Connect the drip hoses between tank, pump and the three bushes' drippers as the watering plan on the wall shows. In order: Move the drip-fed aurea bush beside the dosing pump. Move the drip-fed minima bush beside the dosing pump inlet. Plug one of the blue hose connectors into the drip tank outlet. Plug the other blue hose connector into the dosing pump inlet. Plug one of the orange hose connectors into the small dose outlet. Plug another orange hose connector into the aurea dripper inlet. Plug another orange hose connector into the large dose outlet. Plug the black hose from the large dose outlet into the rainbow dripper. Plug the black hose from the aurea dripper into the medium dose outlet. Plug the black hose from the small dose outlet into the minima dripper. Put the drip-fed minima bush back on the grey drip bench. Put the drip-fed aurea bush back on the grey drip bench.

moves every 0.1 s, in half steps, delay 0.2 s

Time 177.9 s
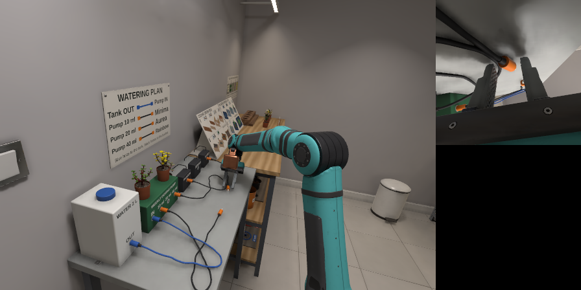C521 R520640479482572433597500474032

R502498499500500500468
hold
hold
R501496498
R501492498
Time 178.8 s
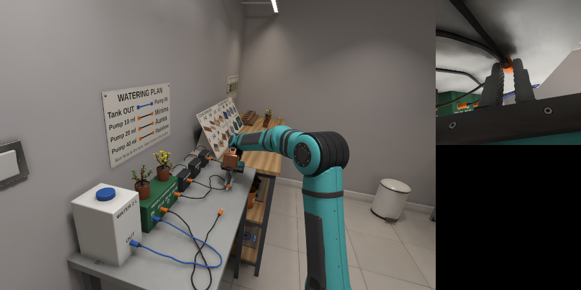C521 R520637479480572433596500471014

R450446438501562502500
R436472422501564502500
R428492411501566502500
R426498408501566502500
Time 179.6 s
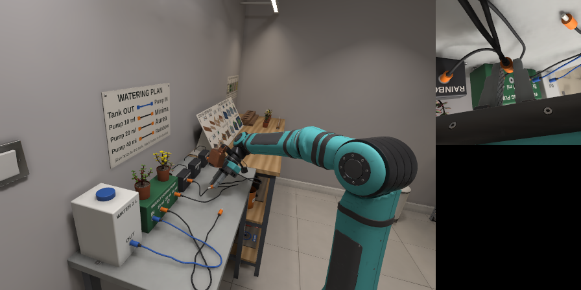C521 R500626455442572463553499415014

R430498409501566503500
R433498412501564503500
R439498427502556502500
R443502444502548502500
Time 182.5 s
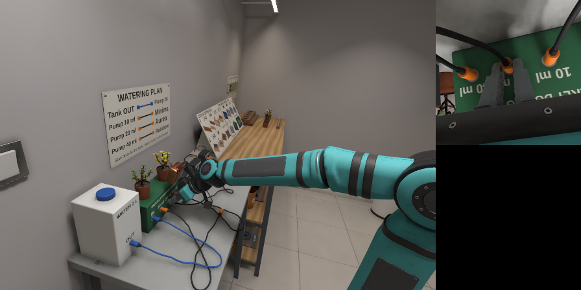C521 R461631433430568521472500404014

hold
hold
R504498499500500500518
hold
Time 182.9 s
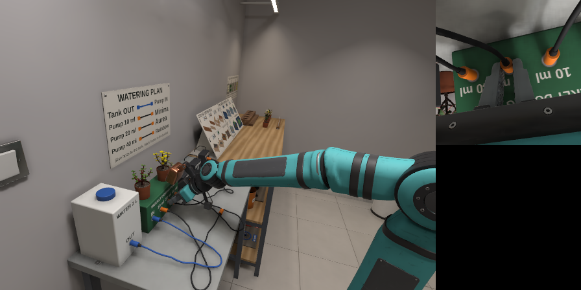C521 R461631433429567521471500404014

hold
hold
R503494497
R521476494
R540458488500504500500
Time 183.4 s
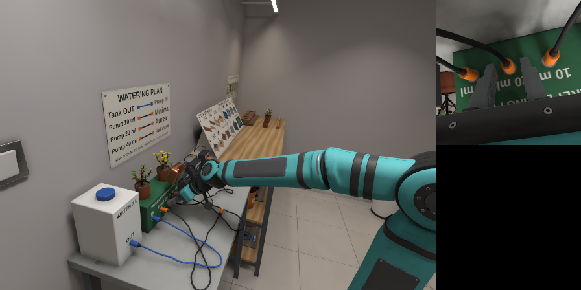C521 R462631433429567521471500404032

R557456489501520502500
R565468493501536502516
R561484498501544502500
R553492502502546499500
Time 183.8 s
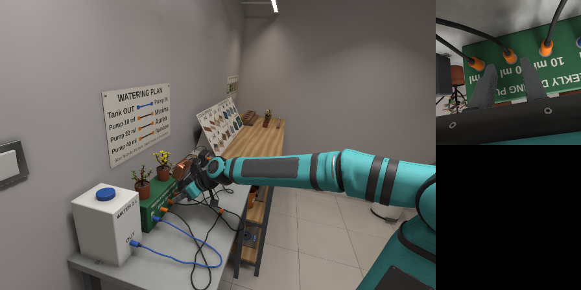C521 R469625432431567526465500406032

R546494502502544499500
R543496502503544501500
R546496503501544502500
R548498503501546502500
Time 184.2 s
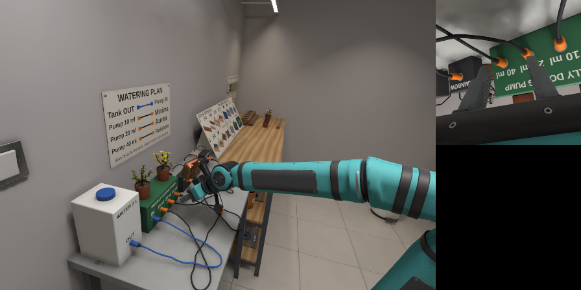C521 R478624432440567544441500419048

R552498504501548501500
R555500503501554501500
R561502504503560500500
R567502505503566500500
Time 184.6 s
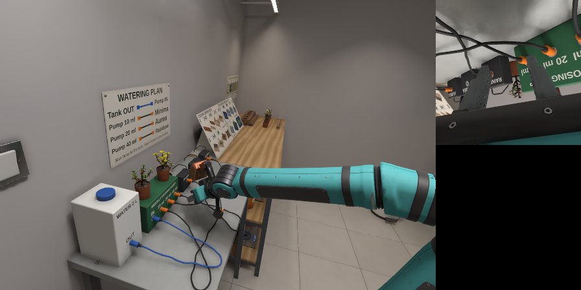C521 R486624432454566559421500439048

R570504505503568499500
R570506505502568501500
R571508502502568501500
R567508502502564498500
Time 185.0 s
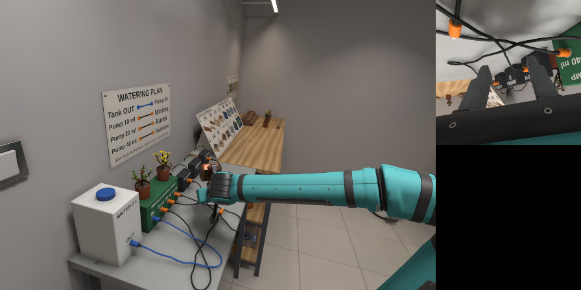C521 R498625433481565573403500474048

R556508500502556498500
R544506500500542498500
R526502500500524498500
hold
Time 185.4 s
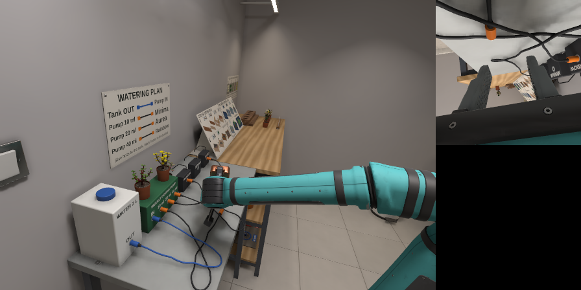C521 R509626434508564576401499511048

R504500499
hold
hold
R504504499500514500484
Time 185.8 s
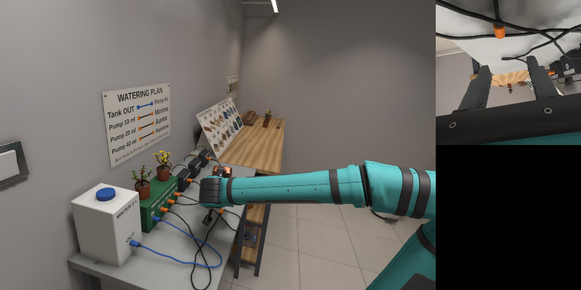C521 R511627434514564576402500518048

R506510501500526500500
R505518503500542500500
R507524502500550500500
R505530503500546500500
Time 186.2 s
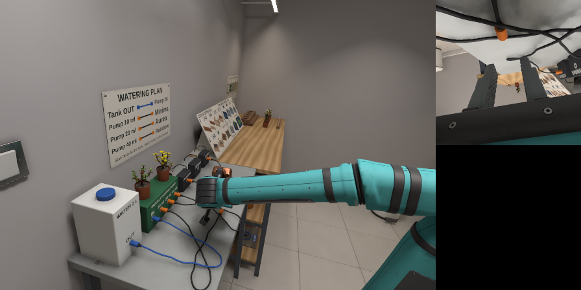C521 R511628434519564574403500525032

R505538502500536500500
R504546500500522500500
R504548500
R503534498
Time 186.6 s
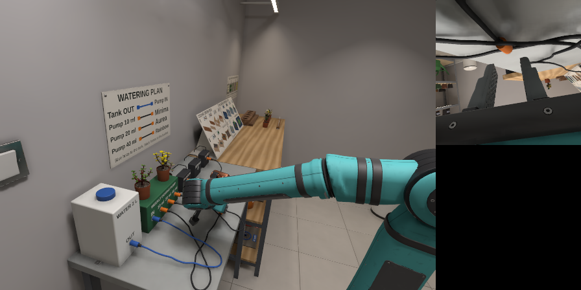C521 R512634434539564566414500551032

hold
hold
hold
hold
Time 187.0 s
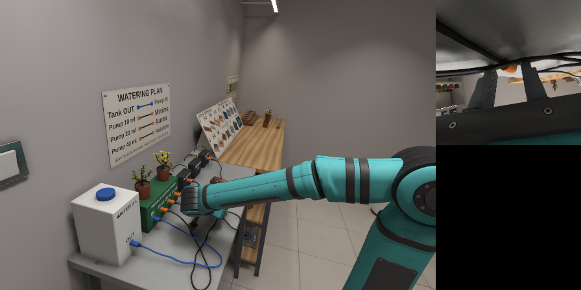C521 R512640434541564565416500554032

R502498499500500500468
hold
hold
hold
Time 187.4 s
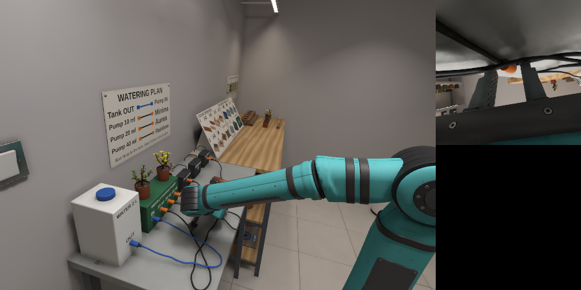C521 R512640434541564565416500554020

R500494500
R500472500500490500500
R499444503500480500500
R499422517500462500500
